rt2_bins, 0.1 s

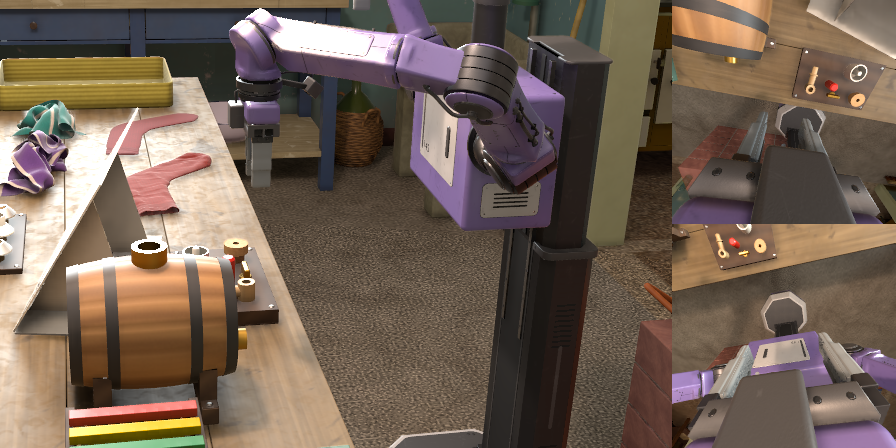R 291 -40 500, 0 0 -100, 0 -100 0, 94. L 506 253 283, 0 0 -100, 0 -100 0, 46. Camera 775 1875 874, -22 -90 -38, -97 22 4

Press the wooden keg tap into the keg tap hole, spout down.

0 128 128 128 128 128 128 0 128 120 112 128 128 128 130
